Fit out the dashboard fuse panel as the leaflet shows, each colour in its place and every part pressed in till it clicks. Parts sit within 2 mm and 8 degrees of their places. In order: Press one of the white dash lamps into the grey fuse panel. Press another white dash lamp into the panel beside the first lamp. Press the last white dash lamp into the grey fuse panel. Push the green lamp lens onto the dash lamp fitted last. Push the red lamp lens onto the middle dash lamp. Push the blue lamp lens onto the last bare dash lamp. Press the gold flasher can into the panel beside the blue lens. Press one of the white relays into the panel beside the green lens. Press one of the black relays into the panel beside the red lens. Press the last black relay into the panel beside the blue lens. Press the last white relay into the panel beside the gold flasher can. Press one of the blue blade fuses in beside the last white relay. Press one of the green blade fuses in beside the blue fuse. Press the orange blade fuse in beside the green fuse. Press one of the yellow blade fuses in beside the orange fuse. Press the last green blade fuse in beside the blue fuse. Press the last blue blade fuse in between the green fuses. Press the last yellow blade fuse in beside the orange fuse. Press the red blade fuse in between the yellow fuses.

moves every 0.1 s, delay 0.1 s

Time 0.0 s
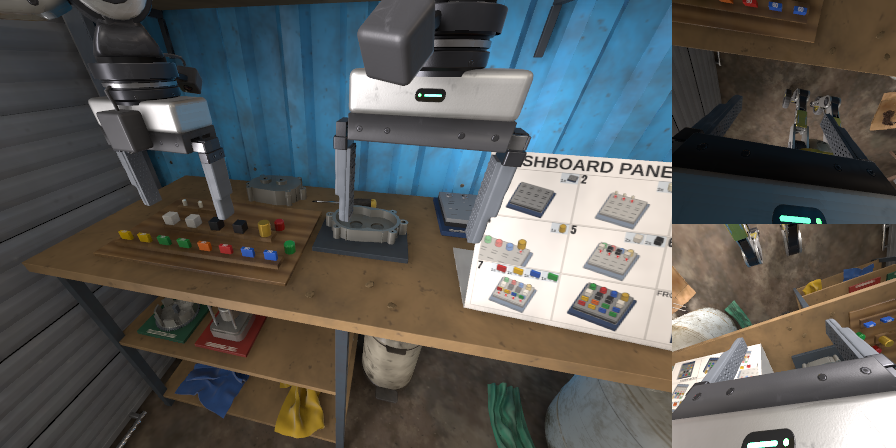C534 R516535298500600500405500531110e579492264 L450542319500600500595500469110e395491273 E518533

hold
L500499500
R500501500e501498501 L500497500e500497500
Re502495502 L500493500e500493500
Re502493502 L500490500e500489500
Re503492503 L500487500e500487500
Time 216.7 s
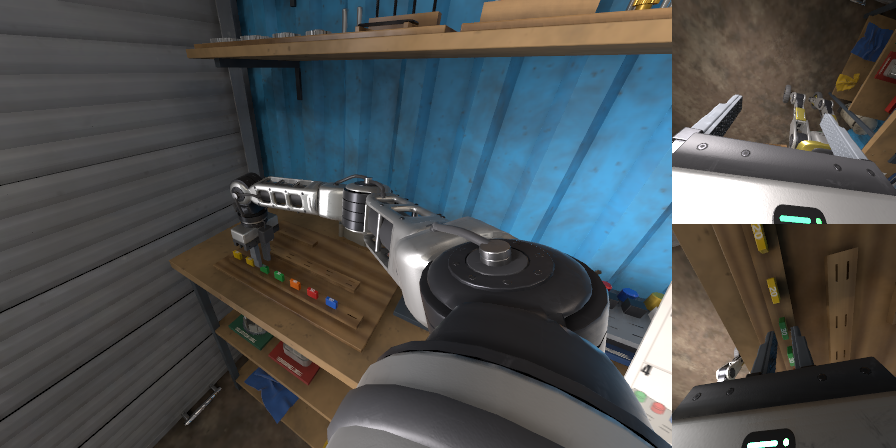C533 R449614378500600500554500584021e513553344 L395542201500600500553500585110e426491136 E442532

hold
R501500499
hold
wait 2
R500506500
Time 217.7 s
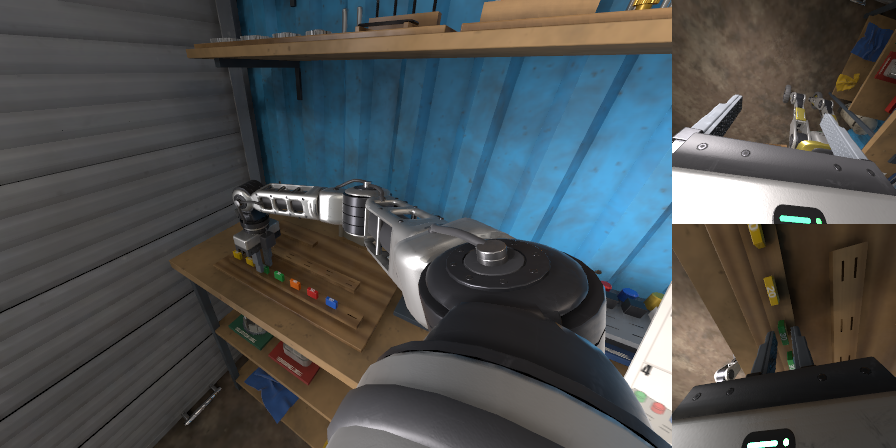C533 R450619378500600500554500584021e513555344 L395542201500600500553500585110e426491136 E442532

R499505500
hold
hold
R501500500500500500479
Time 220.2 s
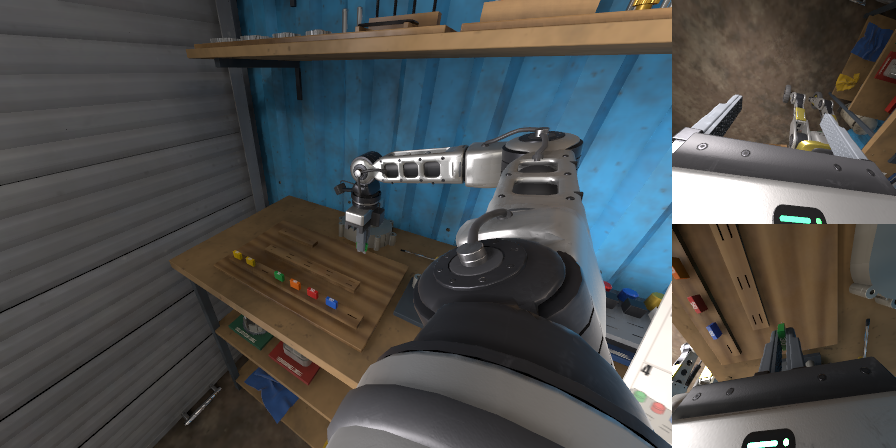C533 R520602378500600500554500584008e571531333 L395542201500600500553500585110e426491136 E442532

R554496500
R555497500
R555497501
R555497501
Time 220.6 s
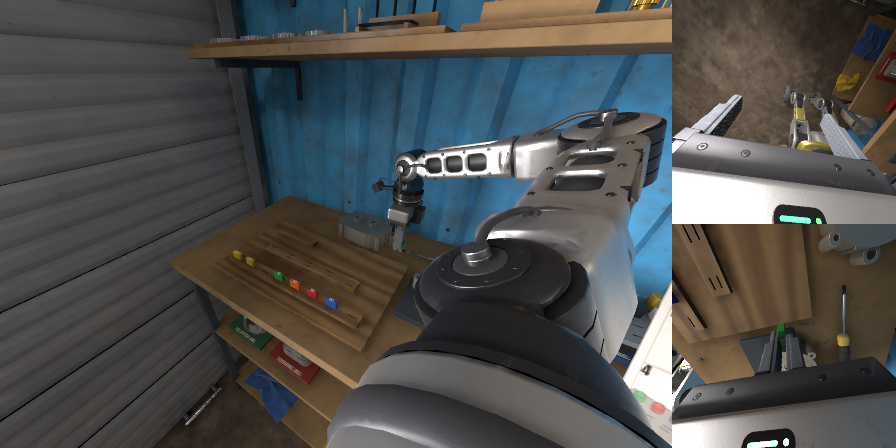C533 R547600378500600500554500584008e583522320 L395542201500600500553500585110e426491136 E442532

R553497501
R543498500e510498485
R532498500
R522499501
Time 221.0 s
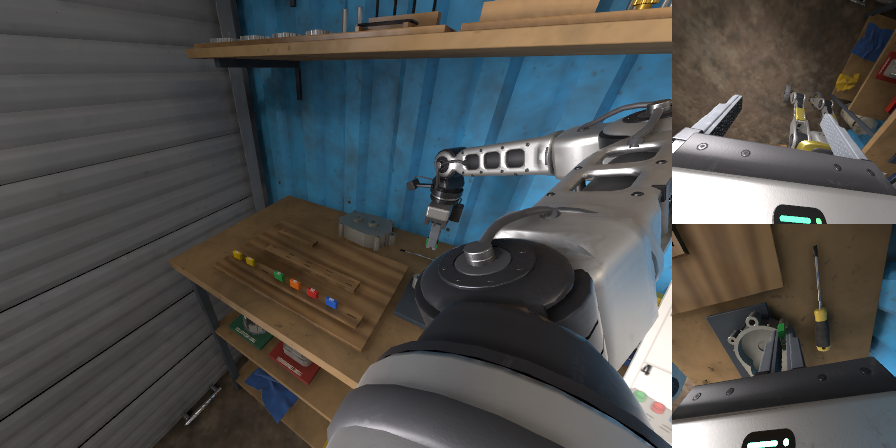C533 R566599378500600500554500584008e587520313 L395542201500600500553500585110e426491136 E442532

R515499500
R508500500
hold
R500500500500501500500
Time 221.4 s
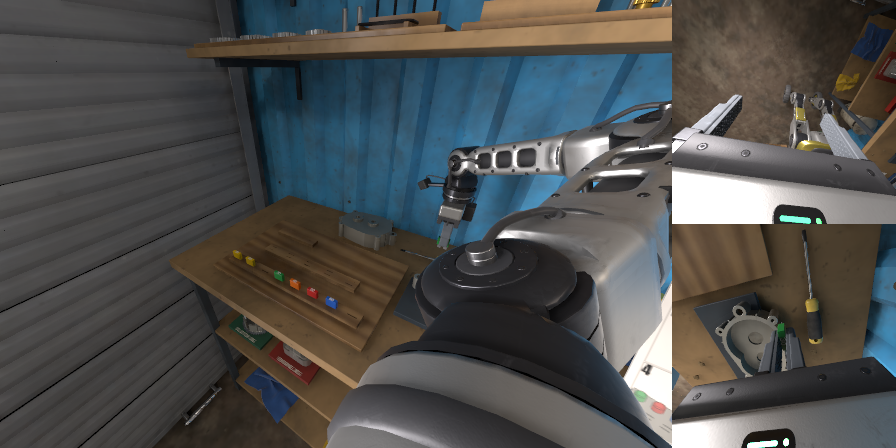C533 R570599378500600500554500584008e587520312 L395542201500600500553500585110e426491136 E442532

hold
hold
B499500500
B494500500
B485500500
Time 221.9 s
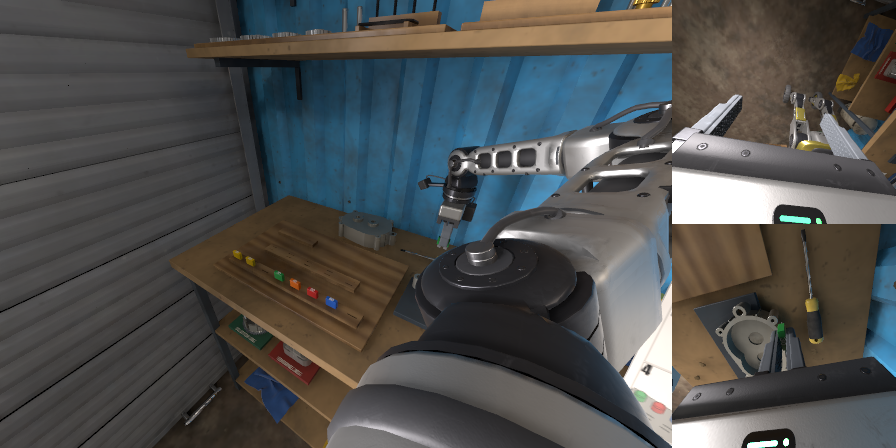C533 R570599378500600500555500584008e588520312 L395542201500600500553500585110e427491136 E442532

B474500500
B463500500
B454500500
B447500500
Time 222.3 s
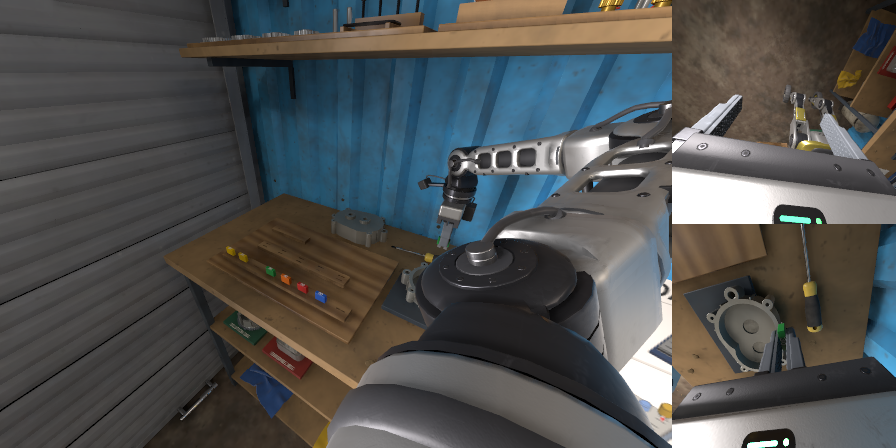C533 R570599378500600500555500584008e588520312 L395542201500600500553500585110e427491136 E442532

R500500500 B442500499
B437500499
B435500500
B434500500
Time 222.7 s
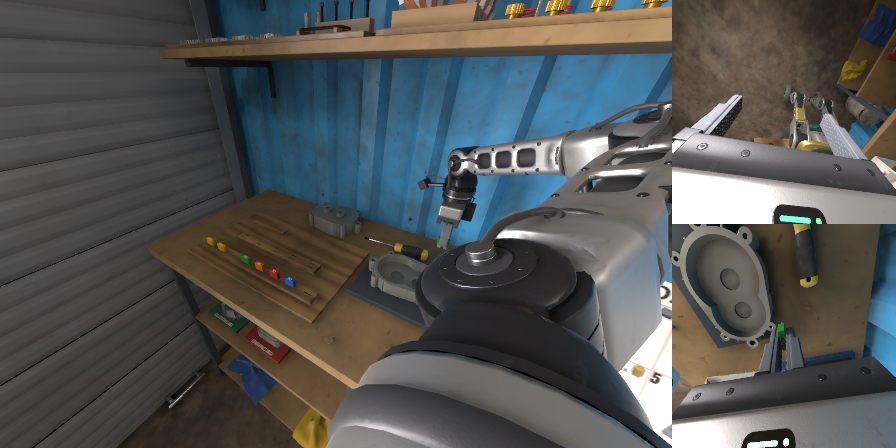C533 R570599378500600500555500584008e591520310 L395542201500600500553500585110e430491134 E442532

B435500500
B438500500
B443500500
B449500500
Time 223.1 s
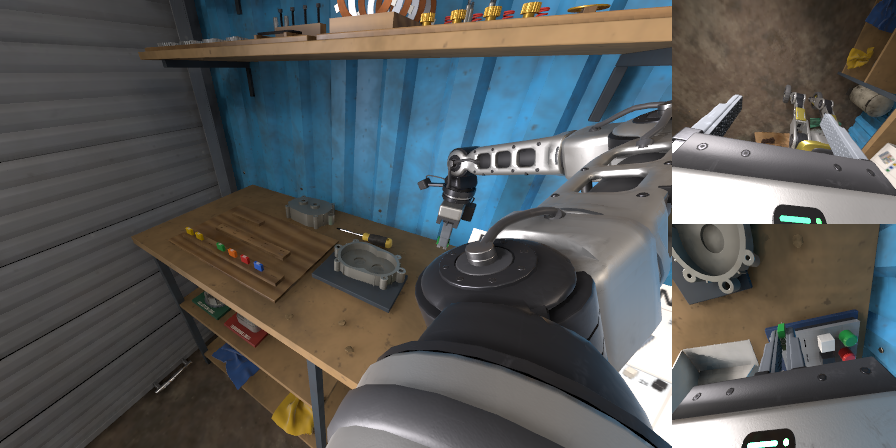C533 R570599378500600500555500584008e590520311 L395542201500600500553500585110e429491135 E442532

B456500500
B465500499
B476500499
B486500500
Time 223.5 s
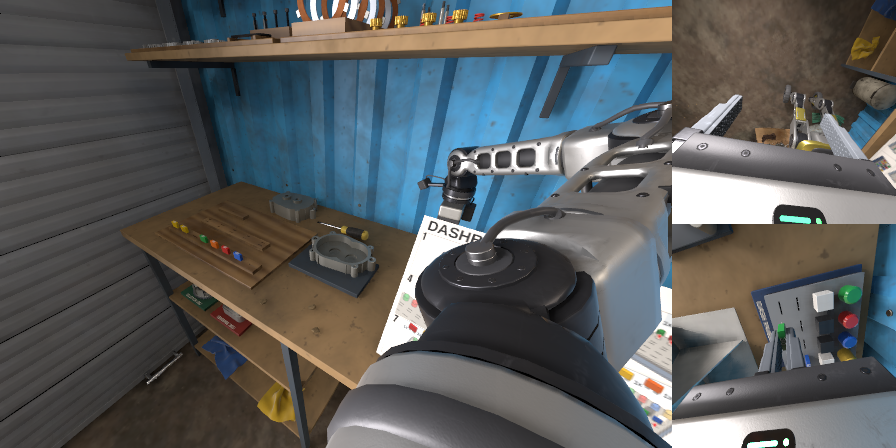C533 R570599378500600500555500584008e588520312 L395542201500600500553500585110e427491136 E442532

hold
hold
hold
hold
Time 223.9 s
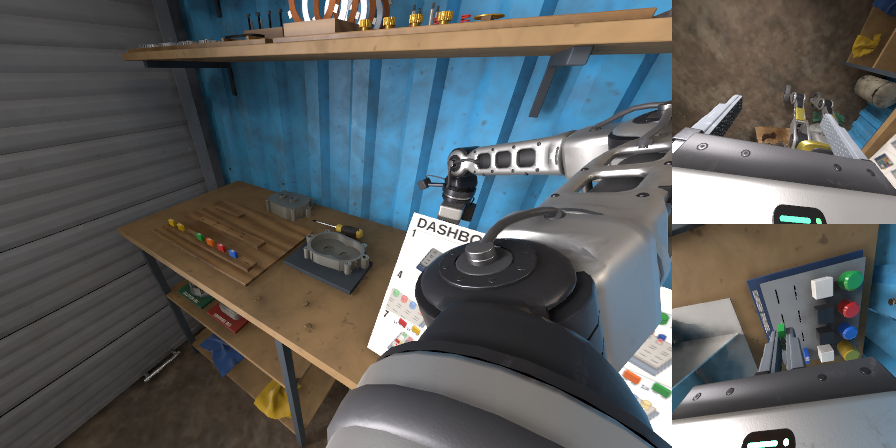C533 R570599378500600500555500584008e587520312 L395542201500600500553500585110e427491136 E442532

hold
hold
hold
R505501500
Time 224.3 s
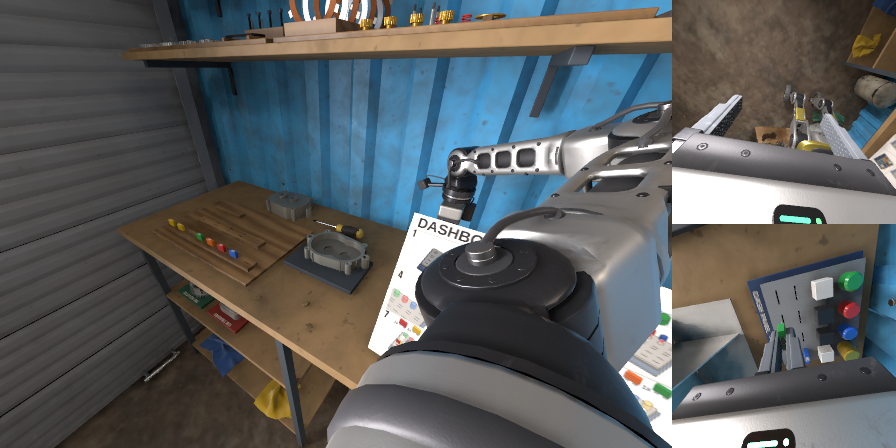C533 R570599378500600500555500584008e587520312 L395542201500600500553500585110e427491136 E442532

R511503499
R520506498
R527509498
R529513498
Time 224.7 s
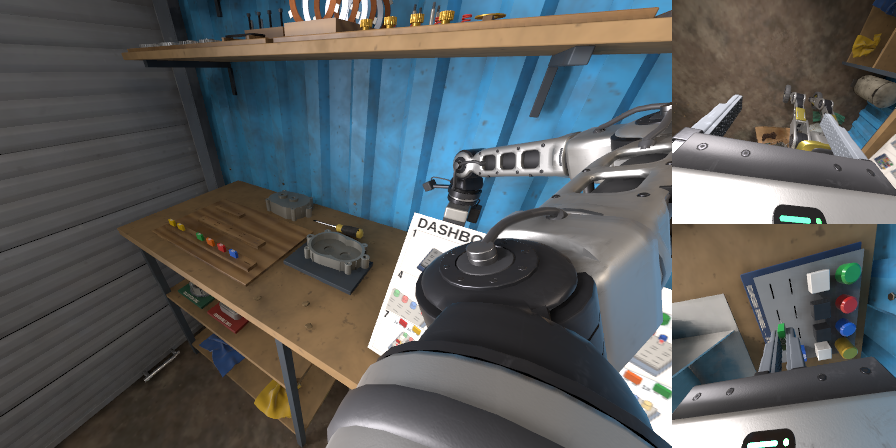C533 R575600377500600500555500584008e588520311 L395542201500600500553500585110e427491136 E442532

R526517498
R515517499
R505514500
R500509500
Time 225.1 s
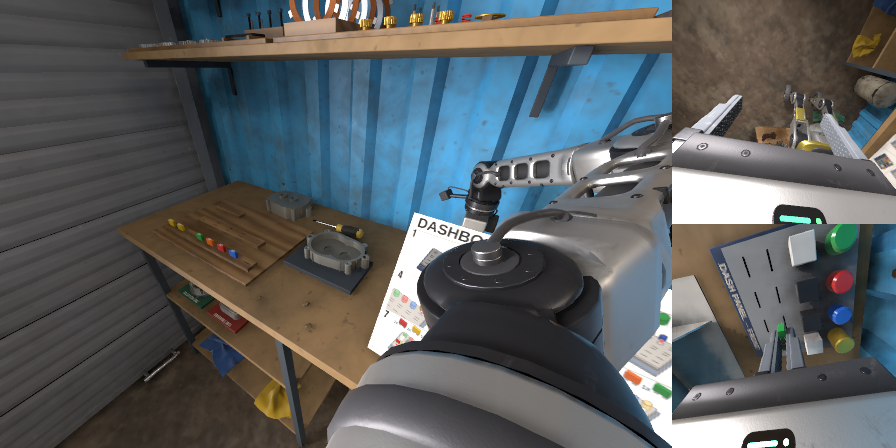C533 R585607377500600500555500584008e589523311 L395542201500600500553500585110e426491136 E442532

R499504500
hold
R500500500
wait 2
R501506500
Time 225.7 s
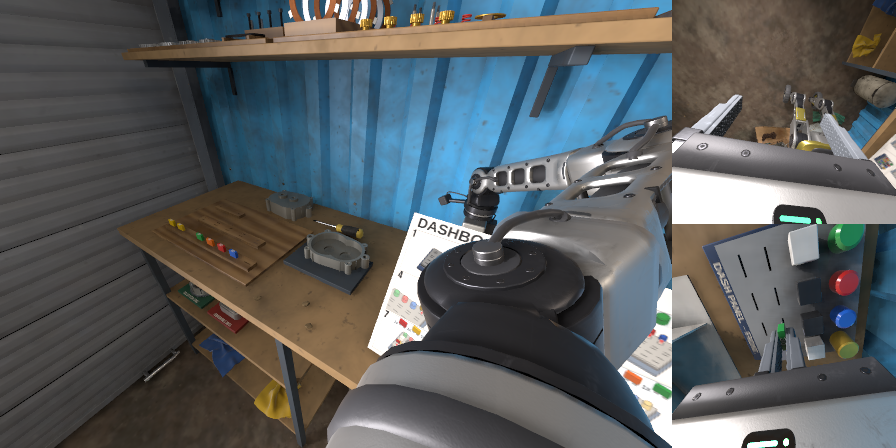C533 R585609377500600500555500584008e588523312 L395542201500600500553500585110e427491136 E442532

R501512499
R501512499
R500509500
R500508500
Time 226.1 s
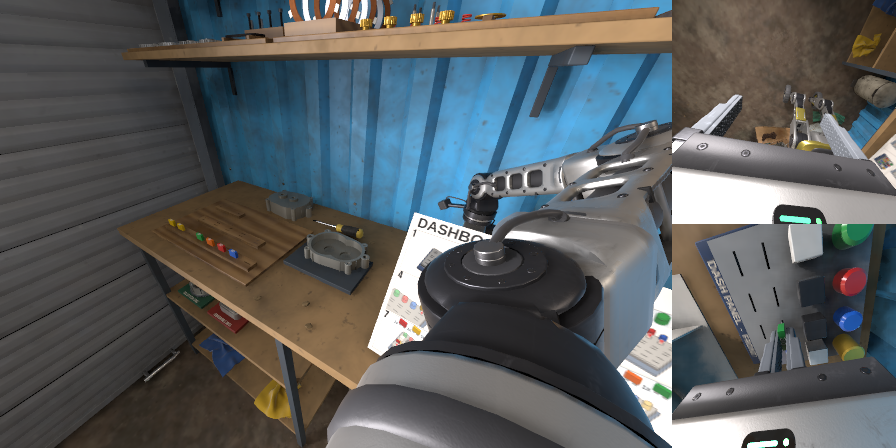C533 R585613376500600500555500584008e588525313 L395542201500600500553500585110e426491136 E442532

R500510500
R500512500e500507501
R500513500
hold
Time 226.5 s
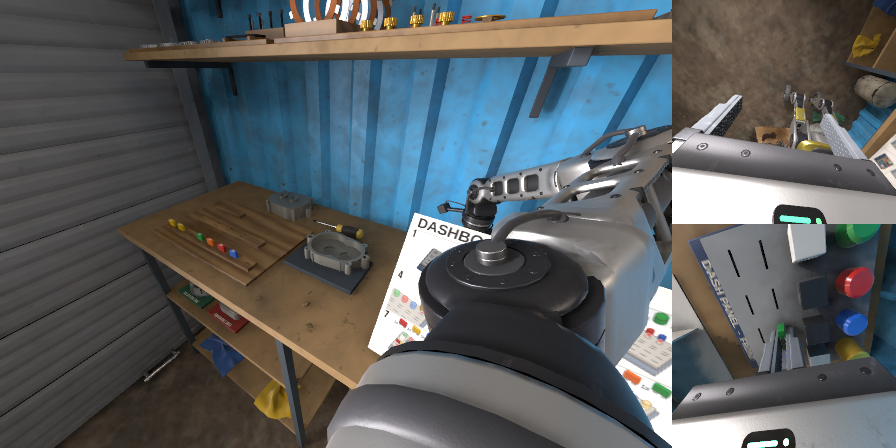C533 R586616377500600500555500584008e588527314 L395542201500600500553500585110e427491137 E442532

hold
R500504500
R500500500
R500499500
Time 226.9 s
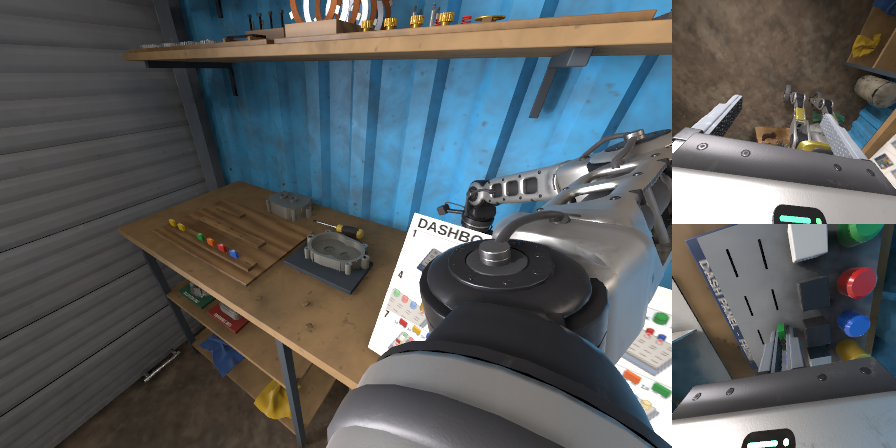C533 R585616377500600500555500584008e588526314 L395542201500600500553500585110e427491136 E442532

hold
hold
R500499500500501500510
R500499500500501500508
hold
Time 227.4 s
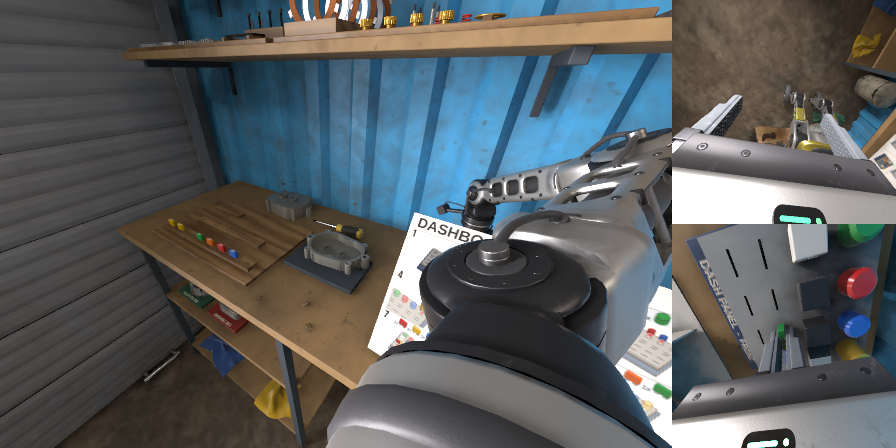C533 R585616377500600500555500584008e588526314 L395542201500600500553500585110e426491136 E442532

hold
R500496500
R500490500
R498482500
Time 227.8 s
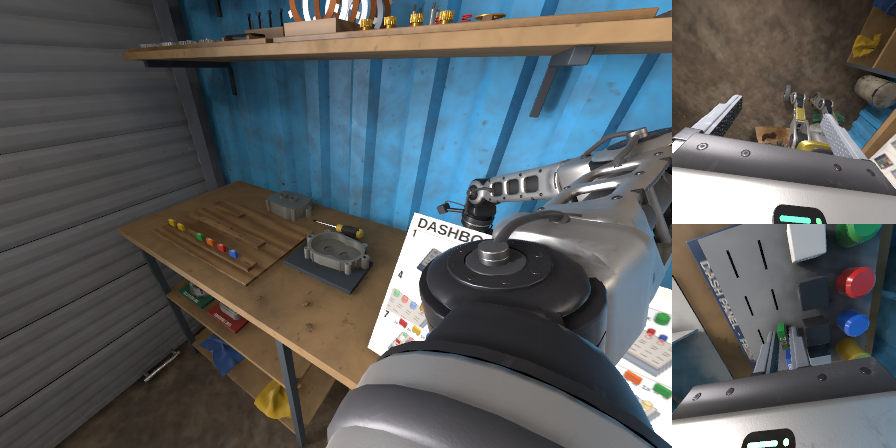C533 R585615377500600500555500583016e588525313 L395542201500600500553500585110e426491136 E442532

R494472502
R483470508500500500505
R468476514
R456484518e489502517
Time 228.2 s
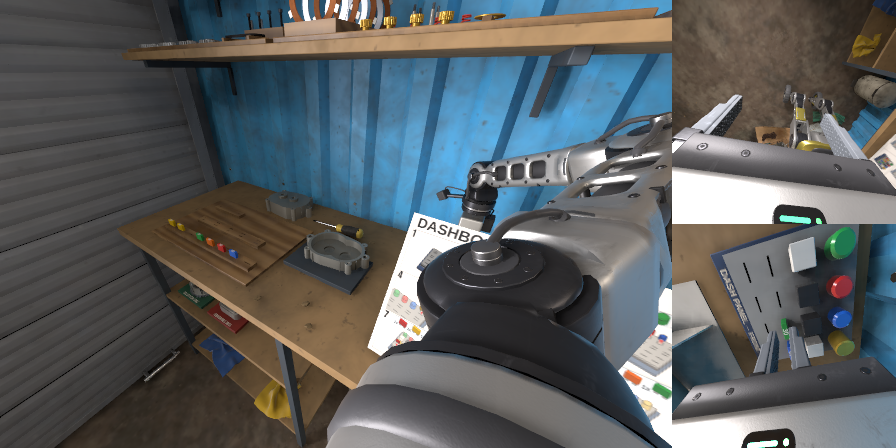C533 R582605378500600500555500583016e588522312 L395542201500600500553500585110e426491136 E442532

R452489519500499500500e487506520
R451491518e485507521
R451493516e483508522
R451494516e481511523
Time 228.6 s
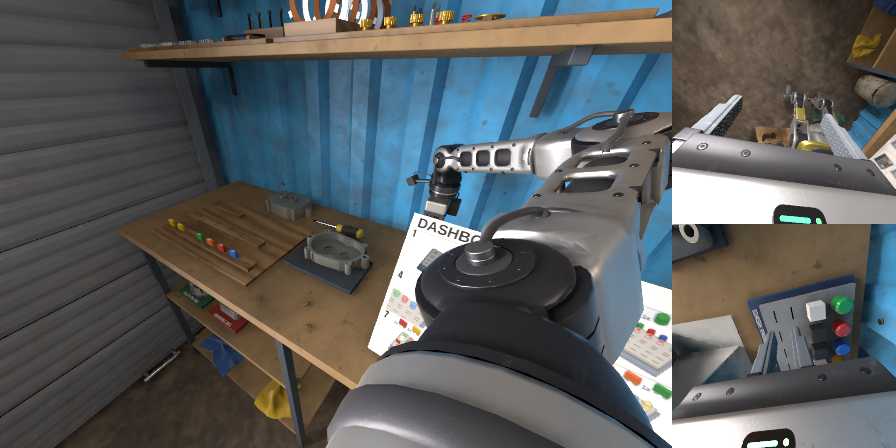C533 R559598387500600500555500584021e581524322 L395542201500600500553500585110e426491136 E442532

R451495515e479514524
R450496514e477518524
R450496513
R449496511
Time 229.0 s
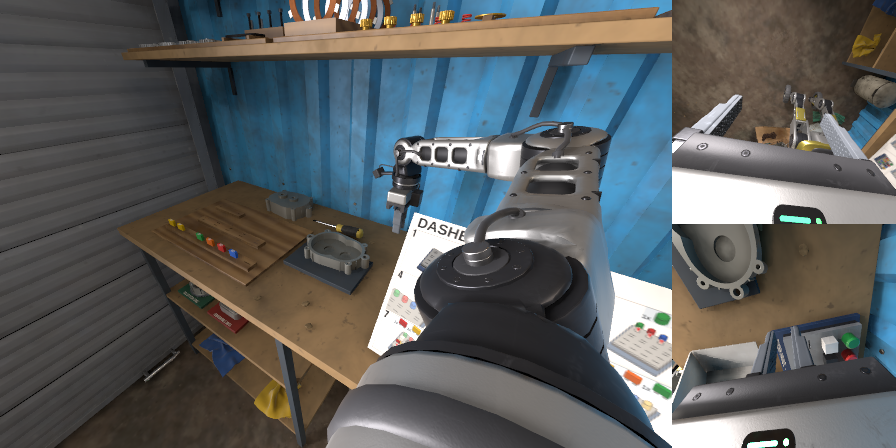C533 R537596393500600500555500584021e571532333 L395542201500600500553500585110e426491136 E442532

R449497509
R448498506
R448499501
R448499497500499500500
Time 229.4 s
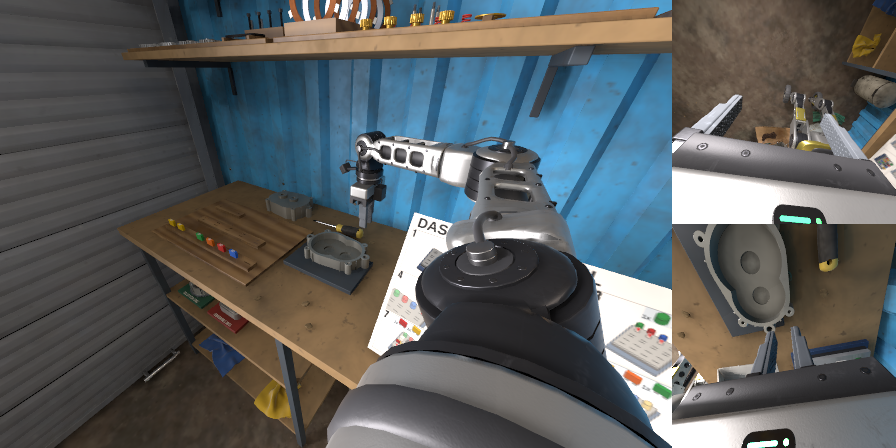C533 R518595397500600500555500584021e561537339 L395542201500600500553500585110e427491136 E442532

R448499494
R448499492
R449499489
R450500487
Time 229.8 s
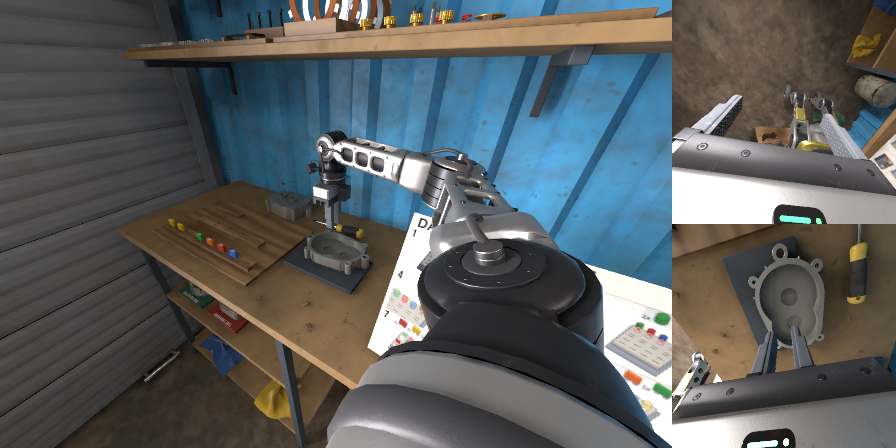C533 R492594394500600500554500584021e543544345 L395542201500600500553500585110e427491136 E442532

R450501486
R450502485
R450502485
R451502484
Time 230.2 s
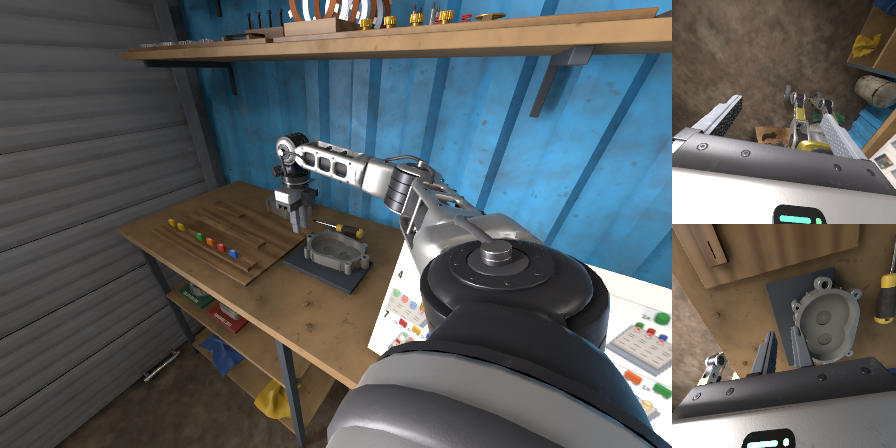C533 R470595388500600500554500584021e526547347 L395542201500600500553500585110e427491136 E442532

R451503484
R456505486
R466505489
R478506493
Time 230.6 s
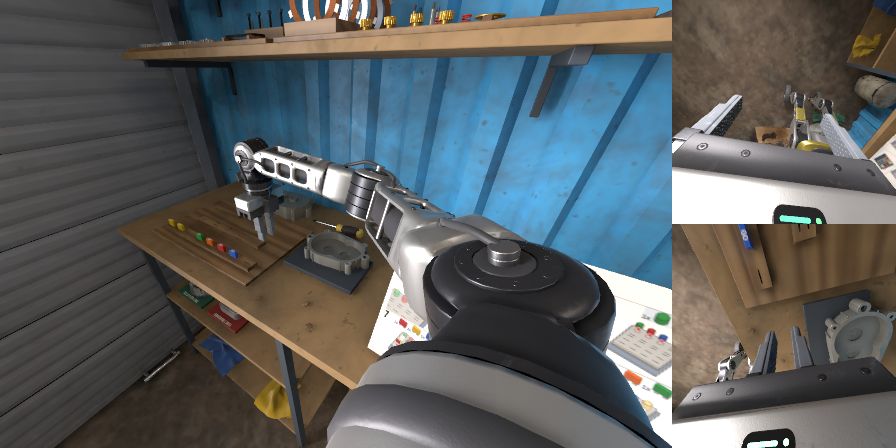C533 R450596382500600500554500584021e510549345 L395542201500600500553500585110e427491136 E442532

R486506496
R491505498
R496502499
hold
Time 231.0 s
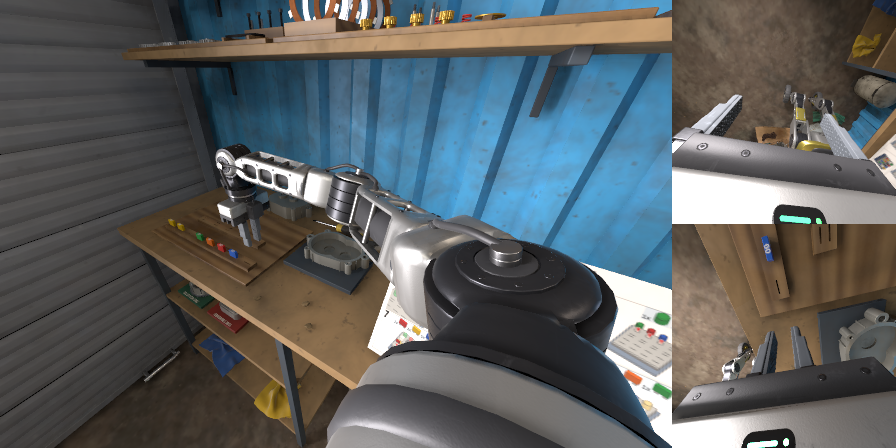C533 R444599380500600500554500584021e506549344 L395542201500600500553500585110e427491136 E442532

hold
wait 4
R499501501
hold
R500500500
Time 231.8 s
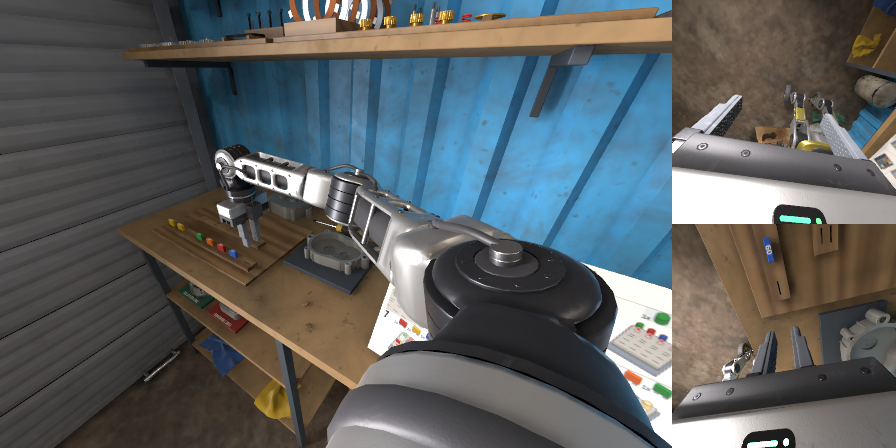C533 R444599380500600500554500584021e506549344 L395542201500600500553500585110e426491136 E442532

hold
B501500500
B508500500
B520500500
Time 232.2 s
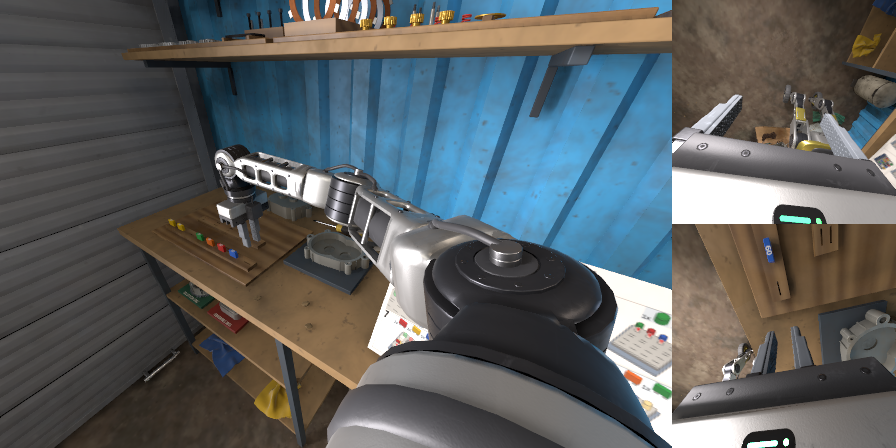C533 R444599380500600500554500584021e506549344 L395542201500600500553500585110e426491136 E442532

B534500500
B545500500
B554500500
B559500500
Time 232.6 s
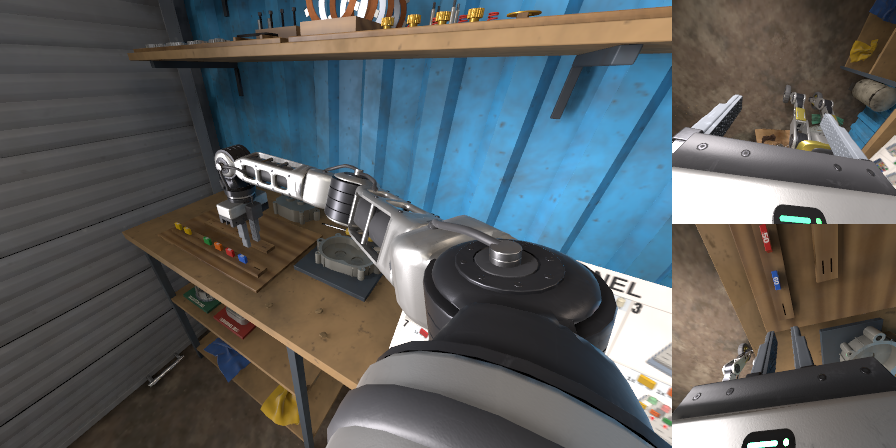C533 R444599380500600500554500584021e506549344 L395542201500600500553500585110e426491136 E442532

B561500500
B559500500
B553500501
B544500501
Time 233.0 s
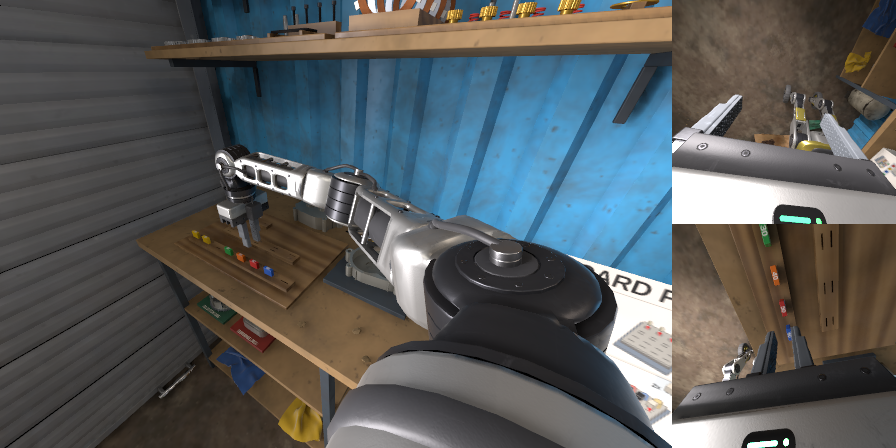C533 R444599380500600500554500584021e504549345 L395542201500600500553500585110e425491137 E442532

B533500500
B520500499
hold
hold
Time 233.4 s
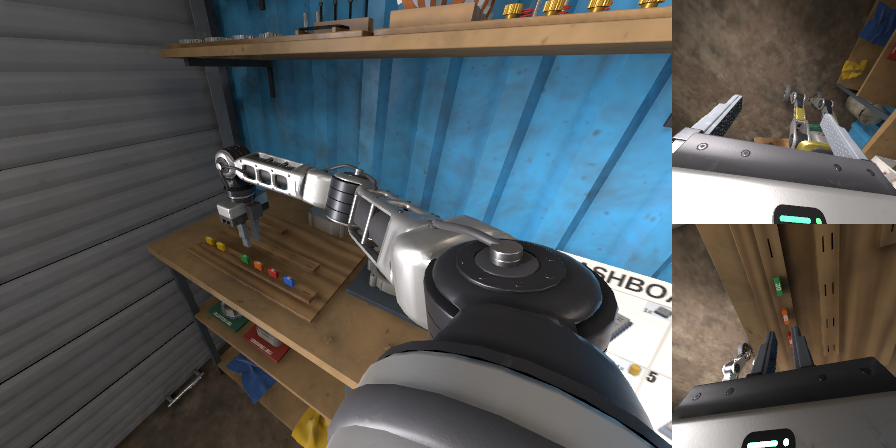C533 R444599380500600500554500584021e507549343 L395542201500600500553500585110e427491136 E442532

R503504499 B500500500
R503513499
R503526500
R503532499
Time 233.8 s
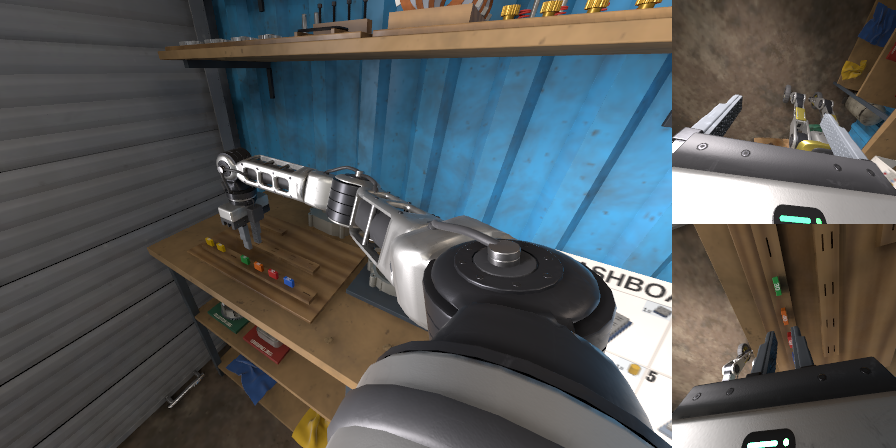C533 R445603380500600500554500584021e508552343 L395542201500600500553500585110e427491136 E442532

R503527499
R501519500
R500511500
R500505500
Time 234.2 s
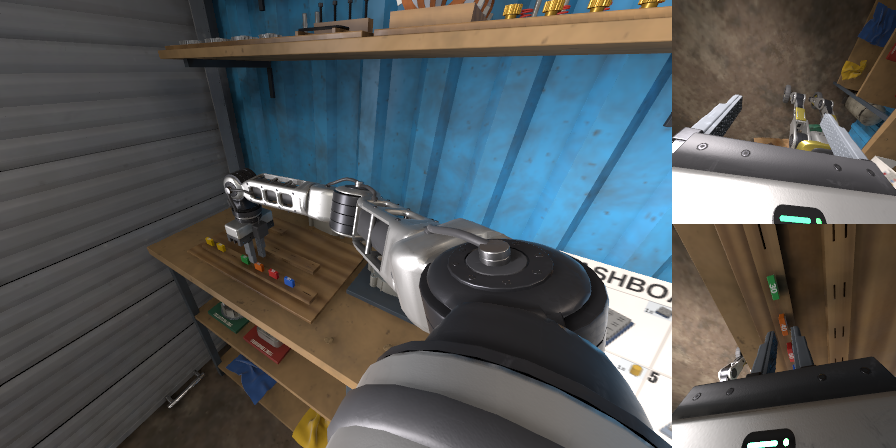C533 R446613380500600500554500584021e508555343 L395542201500600500553500585110e427491136 E442532

hold
hold
hold
R499506500
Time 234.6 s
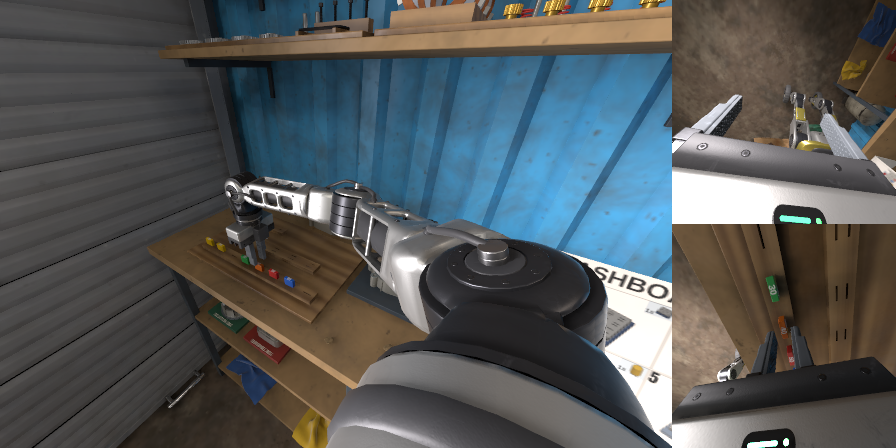C533 R446614380500600500554500584021e508555343 L395542201500600500553500585110e427491136 E442532

R498513501
R499516501
R500515501
R500510499
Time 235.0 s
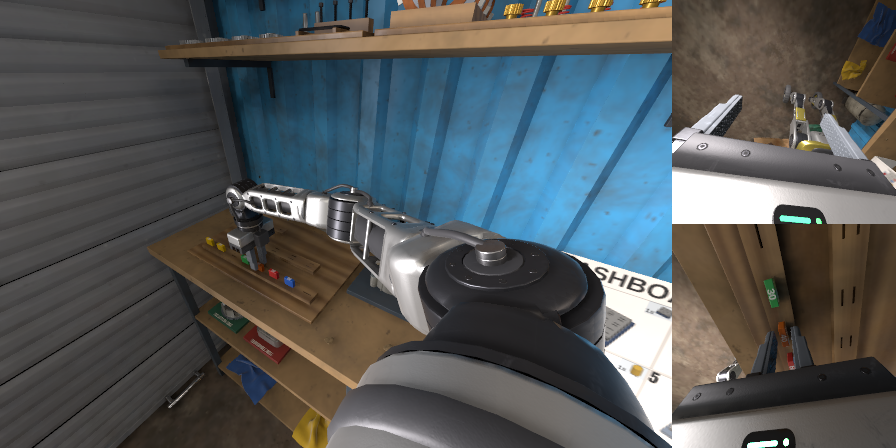C533 R445619380500600500554500584021e506557342 L395542201500600500553500585110e427491136 E442532

hold
R500501500
R500500501
R500500500500500500479
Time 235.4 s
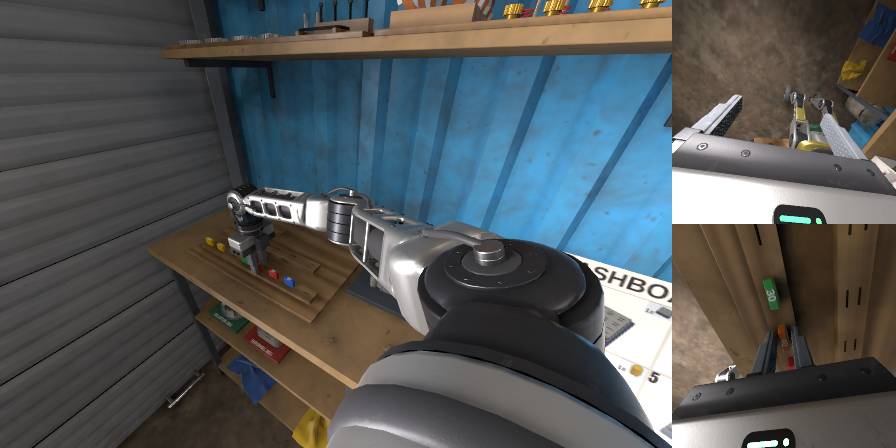C533 R445621380500600500554500584021e506558342 L395542201500600500553500585110e427491136 E442532

hold
R500500500
hold
R500497500
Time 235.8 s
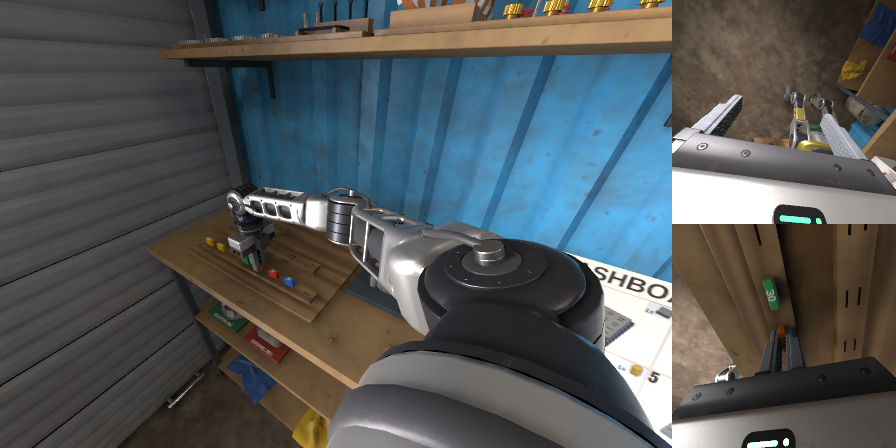C533 R445621380500600500554500584008e506558342 L395542201500600500553500585110e426491136 E442532

R500490500
R503481500
R509473500
R522473501
